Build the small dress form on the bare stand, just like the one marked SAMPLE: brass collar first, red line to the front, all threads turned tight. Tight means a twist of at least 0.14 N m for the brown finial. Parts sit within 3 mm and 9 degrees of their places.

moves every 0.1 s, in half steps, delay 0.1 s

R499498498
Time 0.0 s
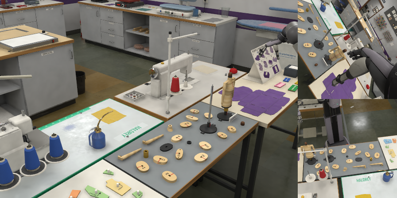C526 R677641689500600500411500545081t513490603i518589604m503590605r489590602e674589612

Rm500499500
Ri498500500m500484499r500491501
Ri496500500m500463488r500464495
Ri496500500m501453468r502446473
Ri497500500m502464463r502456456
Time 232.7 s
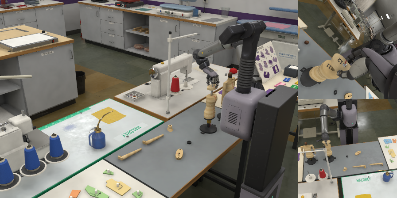C526 R596682679505600495572493431025t513513604i513563605m505538552r491537547e620607648

R495498493524498478500
R495502491529498474500t499518497
R495508491532498471500
R495518491534498470500e449502478
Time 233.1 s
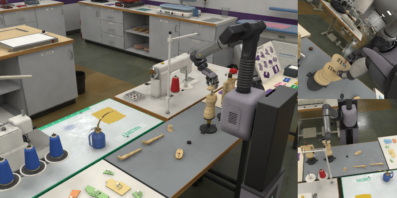C526 R596682679517598508572493431025t512512604i513563605m505538552r491537547e615605645

R495532491534498470500e454510492
R495546491529496474500e456518502
R495556493522496479500
R496556495t502519496e472526517
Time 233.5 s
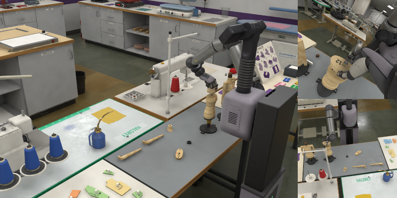C526 R596688679533591526572494431025t512512604i513562605m505538552r491537547e606607643

R499550496t501514498i501487498e491526527
R499534496504500499500t500505500i500496500e503520525
R499520496t499499500i500501500
Rt499498500i500502500
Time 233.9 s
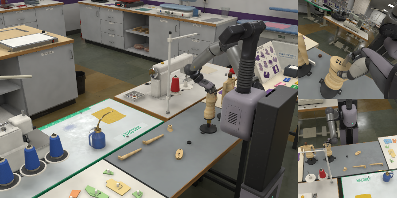C526 R596694679535589529572494431026t512512605i513563606m505538552r491537547e604610646

Rt499496500i500503500
R499502498t500496500i500504500
Rt500491500i500511500m500499504r500499504
Rt501494500i500509500m500500505r500497505
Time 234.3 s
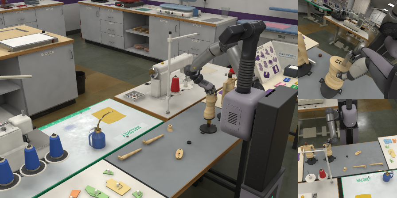C526 R596695679535589529572494431032t511508605i513567606m505537552r491537547e605610647

Rm500500505r500498505
Rm500500505r500499504
Rm500500505r500500504
R498496494
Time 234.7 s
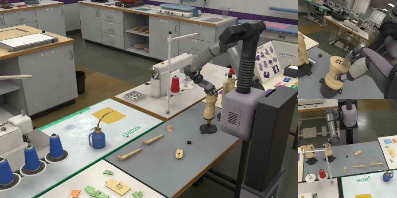C526 R596695679535589529572494431041t512502605i513575606m505537559r492534553e605610647

R485486484m500500502
R470476466501498497500t500501500
R445480444505496496500
R424494422507494495500t500502500i500499500e461502476
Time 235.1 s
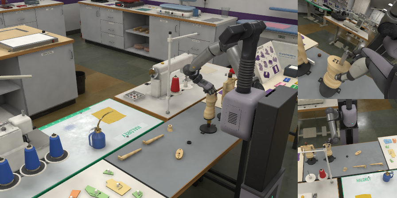C526 R593693676535589529572494431041t512503605i513575606m505537562r492534555e604610646

R412516407509492495500t500504500i500496500e448516481
R410536397509492495500t500501500i500499500e443530491
R416554395509490495500t500506500i500495500e433540491
R421564391509488496500t500499500i500501500e431552494
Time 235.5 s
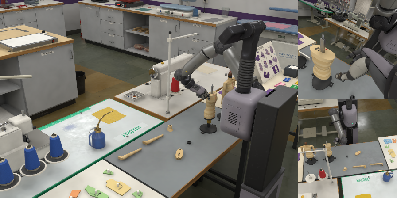C526 R580696663537586535575495434037t512505605i513573606m505537562r492534555e597611642

R427572391509484496500t500499500e425558488
R429576390510482498500e424568486
R431578391508480499500e420574475
R431580391508478499500e424582473
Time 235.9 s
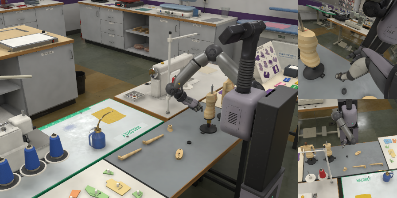C526 R567708645535583544581497442038t512505605i513574606m505537562r492534555e582623640

R434582392506474500500e425592471
R435584394503470501500e433604476
R438588397498468505500e441608473
R441590400492466507500e451610471
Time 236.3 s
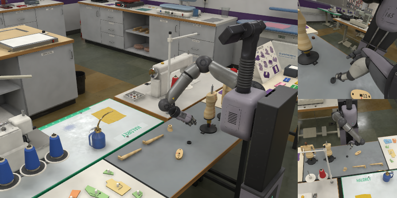C526 R556722629528581551589498455038t512505605i513574606m505537562r492534555e570638635

R446592403485466510500e458608467
R450592408478466510500e469604469
R458586422478470510500e479592472
R466578438480476510500
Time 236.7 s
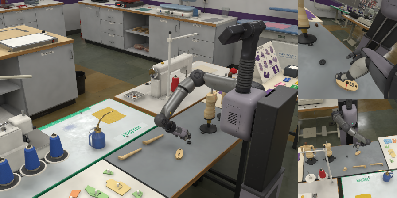C526 R548735616517586548595499470038t512505605i513574606m505537562r492534555e565651631

R478562457483484506500e495566487
R486546473489490504500e500550494
R495530487e503536501
R498520494e501518497
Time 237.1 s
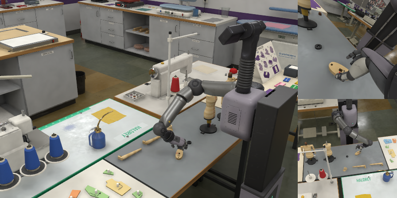C526 R544745609510590542598499479038t512505605i513574606m505537562r492534555e564664628

Re503510501
hold
hold
hold
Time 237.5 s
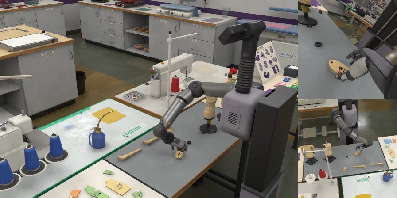C526 R543746609509591541598500479038t512505605i513574606m505537562r492534555e564665628

hold
hold
hold
R503500501
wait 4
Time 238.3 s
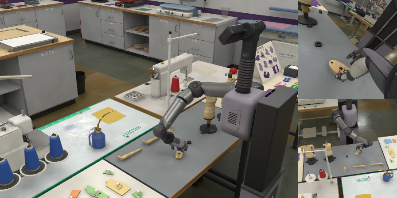C526 R544747609509591541598500479038t512505605i513574606m505537562r492534555e564666628

R500516500t500502500i500499500
R501532502t501509500i501492500m500500499r500500499
R500542500t500502500i500499500m500500501r500499500
R502542499t500509500i500492500m500500499r500500499
R502530499t500501500i500497500m500500501r500500501
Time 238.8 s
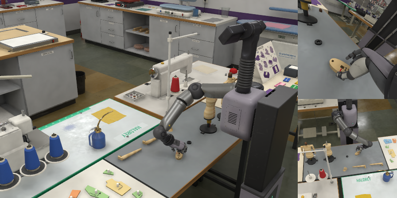C526 R544751609509591541598500479031t513510605i513570606m505537562r492534555e564670627

R502518499t500503500i500496500
Rt500503500i500495500
Ri500495500
Rt500504500i500494500
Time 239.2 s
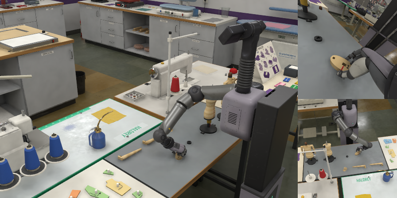C526 R544754609509591541598500479024t513513605i513564606m505537562r492534556e564671626

Ri500495499
R500500500t500512498i501488497m500500498r500500498
Rt501520495i502480494m500500497
Rt502522494i503479494r500500497
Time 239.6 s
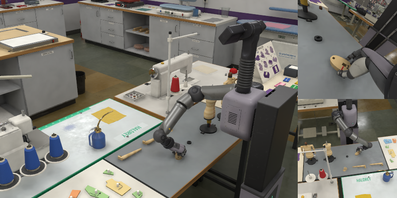C526 R544754609509591541598500479022t513515605i513561605m505537561r492534554e564671626

Rt502523494i503478494m500500497
Rm500500497r500500498
Rr500500498
R502496499500498500500m500500497r500500498
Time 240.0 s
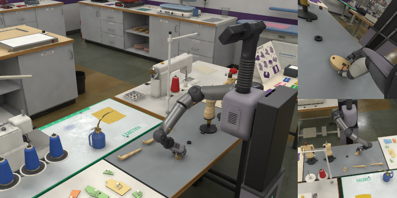C526 R544754609509591541598500479021t513515604i513561605m505537557r492534552e564671626

R504478505498494501500e504482518
R507456514496486501500m500500498r500500498e508462533
R513436529493476503500m500500498r500501498
R517428540490464502500
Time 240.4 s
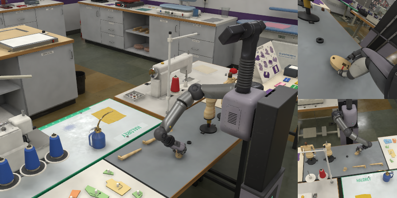C526 R544751610507591541599500483021t513515604i513561605m505537555r492534550e564669628

R521428550489458500500
R523432555489452498500m500501499r500501498
R526434557489452498500
R526436557489450498500
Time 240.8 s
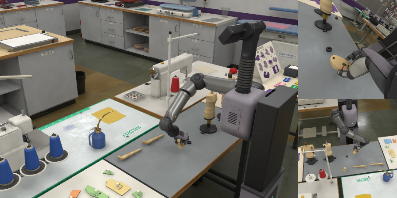C526 R547740618498593535600500506021t513515604i513561605m505537553r491535548e567658637

R526436557489450498500
R526438557490450495500
R526436557490450495500
R526436557490450495500
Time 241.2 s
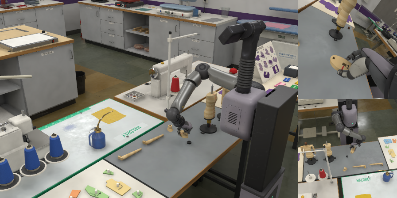C526 R551730627490596528594500533021t513515604i513561605m505538553r491536547e574647645

R526434559492450495500
R526432559492450495500
R526432559493450494500
R526432557495450493500
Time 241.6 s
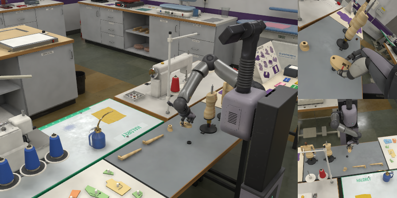C526 R555719637486597518580501560021t513515604i513561605m505538553r491536547e587634654

R526432557495450493500
R526432557495450493500
R527432556495450493500
R527432556498448494500
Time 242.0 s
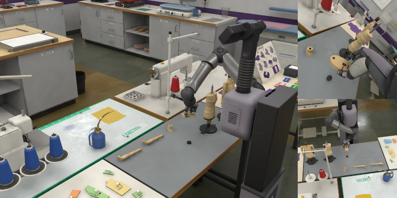C526 R559710645485598512563501577021t513515604i513561605m505538553r491536547e598628657

R527432556498448494500
R527434556500448496500
R529434553500448496500
R529434553501448497500
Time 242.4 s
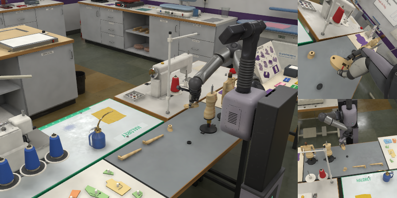C526 R564698655485599505536500593021t513515604i513561605m505538553r491536547e621622662

R530434551501450497500e633522514
R532436550502450499500e636536511
R533438548501448502500
R535438547501448502500
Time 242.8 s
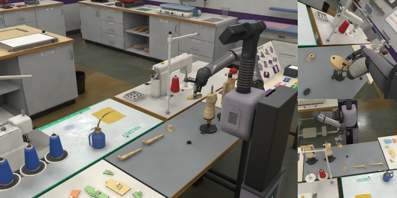C526 R568689662485599502513500599021t513515604i513561605m505538553r491536547e637624663

R535442542501448504500
R539448541500448506500e618614494
R542454538499450509500e608634492
R546460536500450511500e595646486
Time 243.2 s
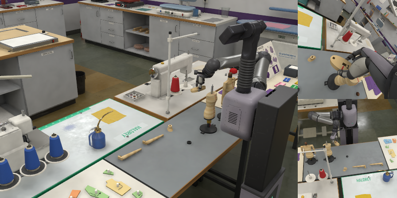C526 R574680669482598496485501599021t513515604i513561605m505538553r491536547e658636663

R551466534499452513500e581638472
R555474533497452514500e569630461
R556480530495452515500e560618456
R557484528493452515500e547606455
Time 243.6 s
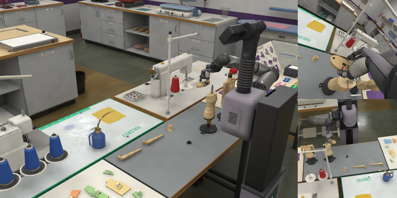C526 R582675674477597489459500591021t513515604i513561605m505538553r491536547e671658660

R557492526491452516500e536590454
R556496524489454517500
R551500522489458515500
R545504517490464512500
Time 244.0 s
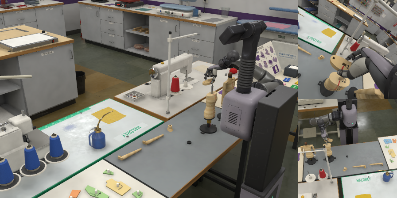C526 R592674679472593476435500576021t513515604i513561605m505538553r491536547e678675651

R532508511493474509500
R522510507494482507500
R512510504
R507508502498494501500
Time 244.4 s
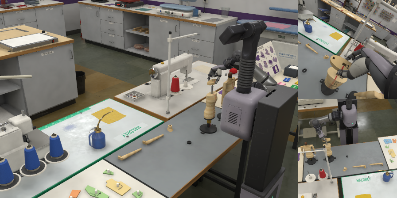C526 R596675680471591470427500568021t513515604i513561605m505538553r491536547e679679649

hold
R500504500500498500500
hold
R497500499
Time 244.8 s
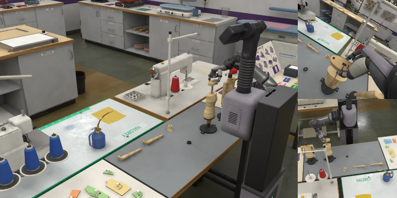C526 R597676680472591468425500567021t513515604i513561605m505538553r491536547e679680648

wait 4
R497498497
hold
hold
R497498499
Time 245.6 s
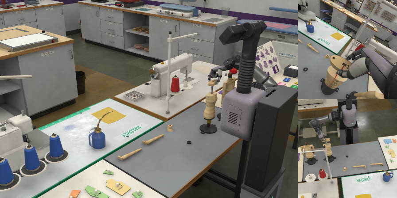C526 R597676680472591468425500567021t513515604i513561605m505538553r491536547e679680648

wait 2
R497502499501502497500
R495506498504504494500
R495510498505504492500
R495512498504504492500
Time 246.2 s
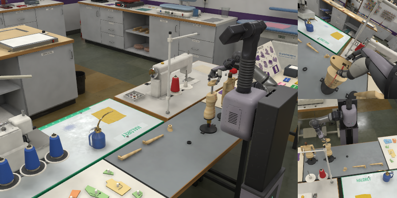C526 R596677680473591470426500567021t513515604i513561605m505538553r491536547e679680648

R497514499502502495500
R497514499
R497514499
R497514499
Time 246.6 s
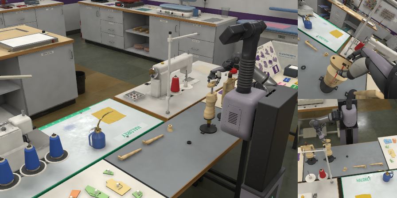C526 R596679680475592471427501568021t513515604i513561605m505538553r491536547e680680648

R499514498
hold
hold
R497500499
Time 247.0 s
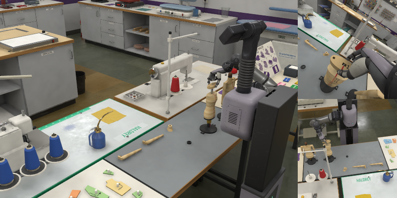C526 R596681680475592471427502568021t513515604i513561605m505538553r491536547e680681648

hold
hold
R499508498495500504500
R500520500492500507500
